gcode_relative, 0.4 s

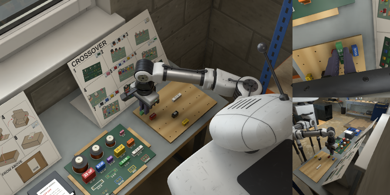R 690 -88 835, 0 -1 -100, 99 11 0, 11. Base. Camera -130 546 2180, 50 -39 -77, -61 -79 0

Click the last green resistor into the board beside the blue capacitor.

G91 G1 X-40.6 Y83.2 Z0.2 A0.0 B0.0 C0.0 S0.0
